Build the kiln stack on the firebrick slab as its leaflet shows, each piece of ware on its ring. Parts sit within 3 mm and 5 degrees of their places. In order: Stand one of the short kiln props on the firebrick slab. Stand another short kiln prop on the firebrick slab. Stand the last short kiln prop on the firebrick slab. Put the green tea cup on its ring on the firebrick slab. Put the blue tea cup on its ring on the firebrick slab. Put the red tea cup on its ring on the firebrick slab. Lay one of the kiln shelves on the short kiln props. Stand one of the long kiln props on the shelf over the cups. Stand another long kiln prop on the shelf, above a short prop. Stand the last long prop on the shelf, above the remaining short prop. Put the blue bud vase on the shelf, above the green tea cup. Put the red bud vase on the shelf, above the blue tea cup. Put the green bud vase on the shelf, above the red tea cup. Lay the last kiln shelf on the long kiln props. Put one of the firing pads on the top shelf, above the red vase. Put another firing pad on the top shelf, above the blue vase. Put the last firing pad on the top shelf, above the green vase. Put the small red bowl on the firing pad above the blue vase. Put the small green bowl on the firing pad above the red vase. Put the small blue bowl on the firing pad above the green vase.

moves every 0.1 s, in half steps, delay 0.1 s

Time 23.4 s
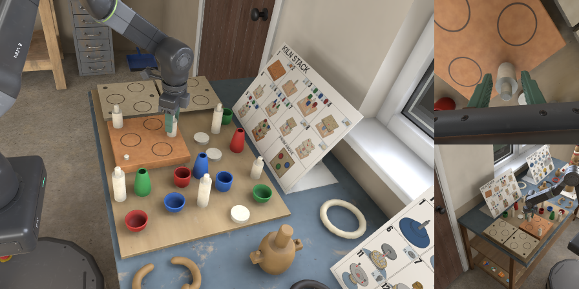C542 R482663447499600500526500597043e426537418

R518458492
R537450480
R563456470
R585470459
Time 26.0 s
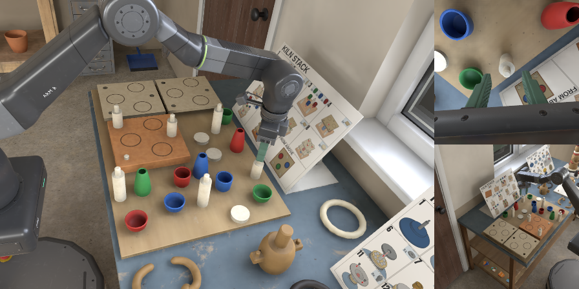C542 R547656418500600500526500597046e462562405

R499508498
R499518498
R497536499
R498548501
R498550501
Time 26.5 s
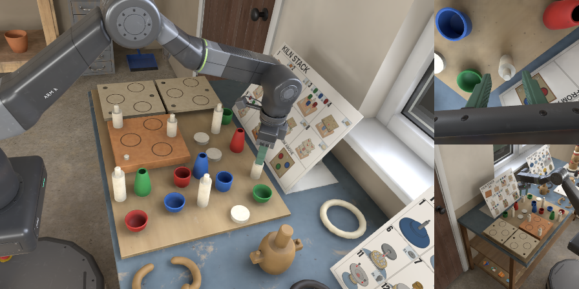C542 R547660418500600500526500597046e463564405

R500542500
R499528498
R499516498
R497506499
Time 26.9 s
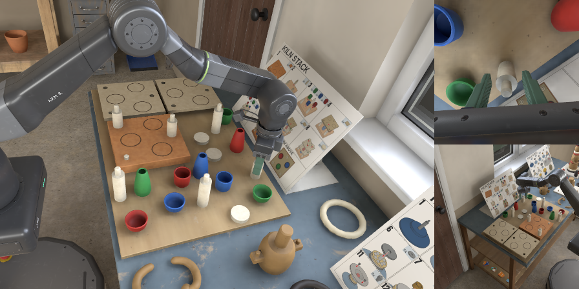C542 R548669418500600500526500597046e466568406

hold
hold
R499498498500500500478
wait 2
R498498501
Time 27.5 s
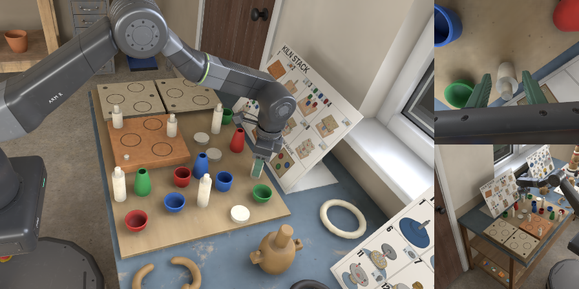C542 R548670418500600500526500597046e466568406

hold
hold
R497496499
R497486499
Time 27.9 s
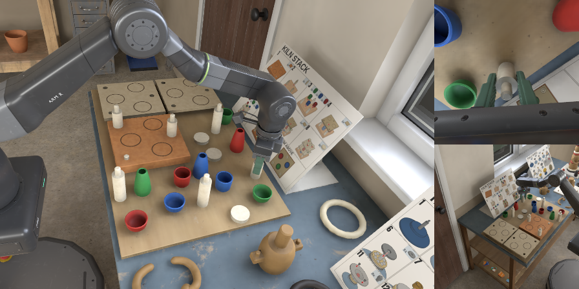C542 R548670418500600500526500597029e466568406

R497472499500500500494
R497446499
R493424500
R473418497
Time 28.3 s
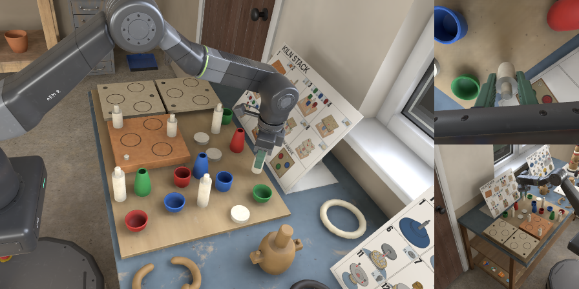C542 R547662418500600500526500597029e465565406

R450426497
R422444497
R401464498
R392480498
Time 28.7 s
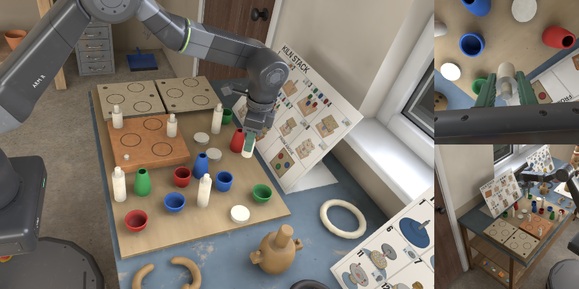C542 R534648418500600500525500597029e454552404

R390492498
R389498496
R389500496
R390498498
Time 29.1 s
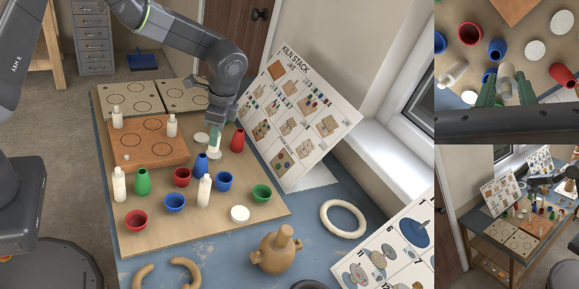C542 R510647417500600500526500597029e437537401

R390498498
R389500496
R389500496
R390500498
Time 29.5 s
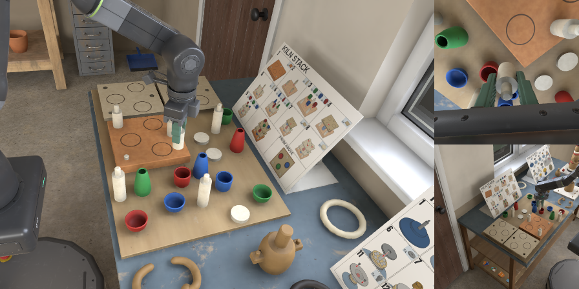C542 R486647417500600500526500597029e422528399

R391504497
R393514496
R400524496
R426534497
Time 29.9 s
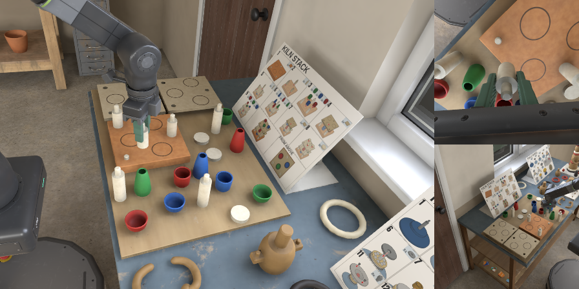C542 R463650416500600500526500597029e407522395

R453542500
R477538500
R493526500
hold
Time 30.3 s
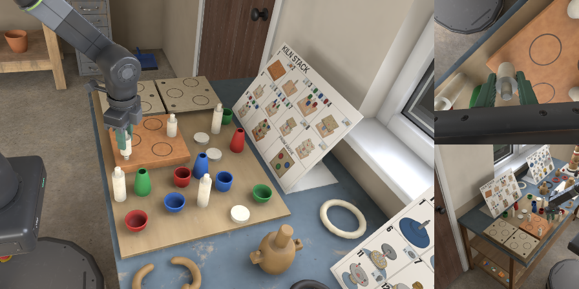C542 R454658416500600500526500597029e406522397

R500502500
hold
R499498498
R499498498
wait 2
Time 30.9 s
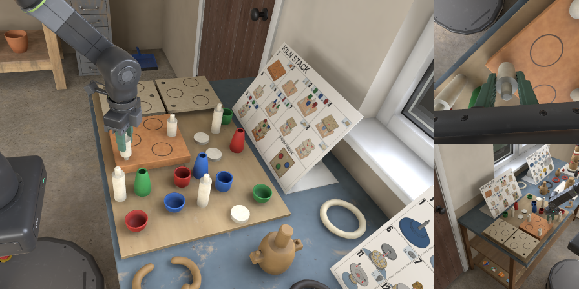C542 R454659416500600500526500597029e407523398

R502500499
hold
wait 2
R498502497
R498506497
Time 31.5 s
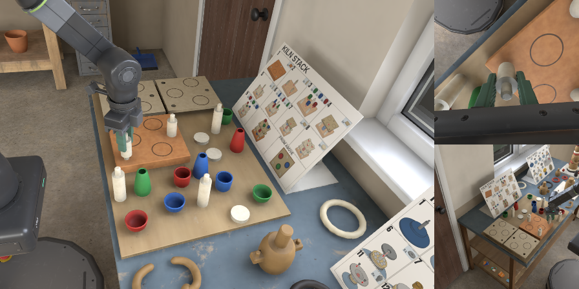C542 R454659416500600500526500597029e407523398

R499508498
R498508501
R498510501
R499510498
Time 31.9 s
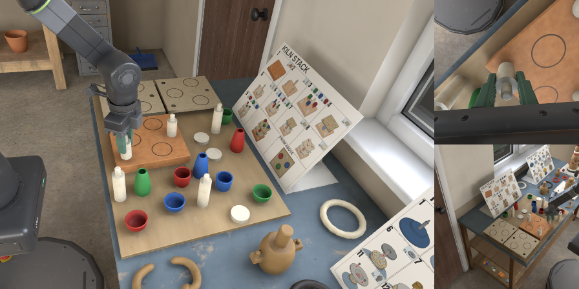C542 R454661416500600500526500597029e408523399

R499508498
R499506498502500499514
hold
hold
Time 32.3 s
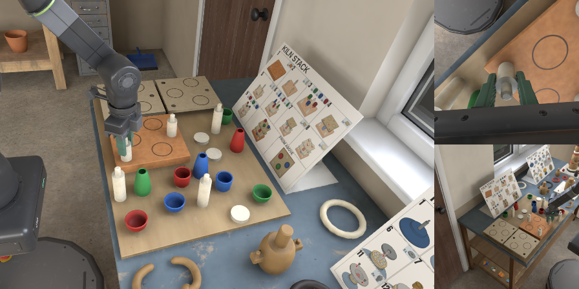C542 R454663416500600500526500597029e410524401

hold
hold
hold
R499498498
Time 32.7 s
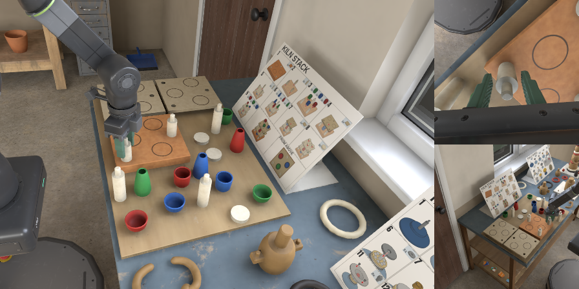C542 R454663416500600501526499597043e410524401

R499488498
R500472500
R504450502
R511432510500498500500
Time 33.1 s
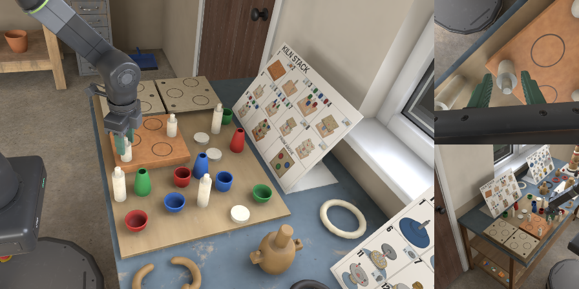C542 R454659416500600501526499597043e408523399

R527430526500494500500
R546440543500488500500
R564458557498484501500
R575474567500480500500
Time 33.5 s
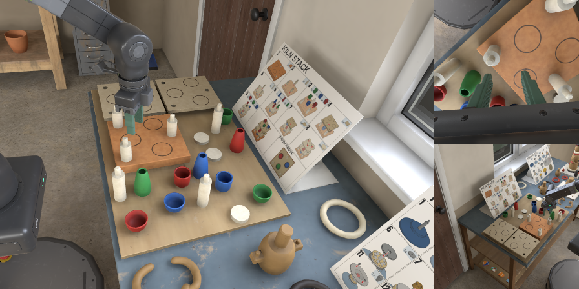C542 R462645423500600501519499598043e402521394

R579488572500478500500
R578496570500478500520
R578500570502478499500
R579498572502478499500
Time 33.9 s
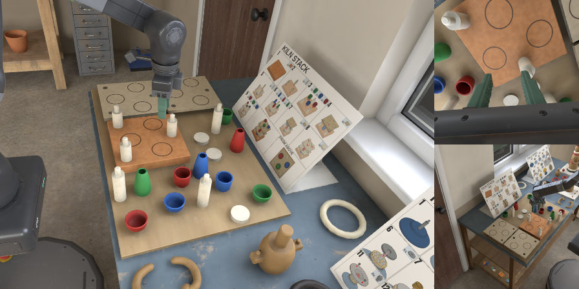C542 R479642439499600500503500600043e413526404

R579498572502478499500
R578498570502478499500
R578498570500478500500
R578498570500478500500
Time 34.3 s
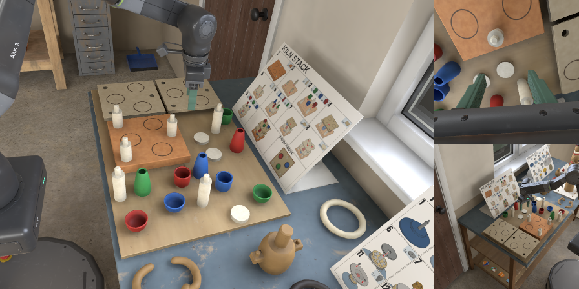C542 R497642454499600501486499599063e425535415

R578500570502476499500
R577504568501478497500
R575516565501480497500
R569532562502484499500
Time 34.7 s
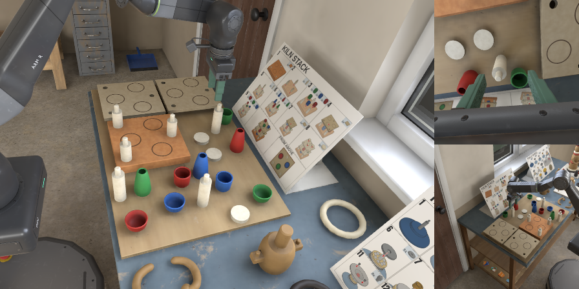C542 R514643470499600500469500595063e438549426

R553552547502488499500
R536566530502492499500
R517568513
R504560502
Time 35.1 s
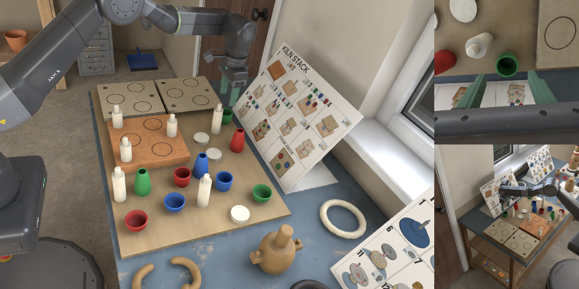C542 R525656479499600500462499592063e448566435

R499542498
R499526498
R499510498
hold
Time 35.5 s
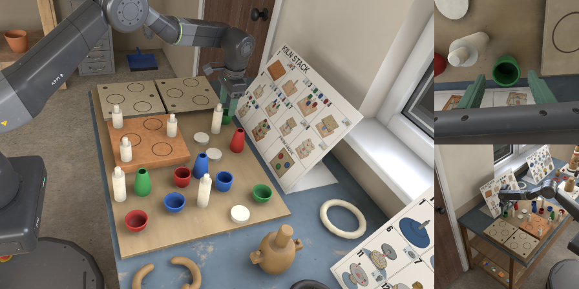C542 R525665480499600501462499592063e451571436

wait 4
R498496497
hold
hold
hold
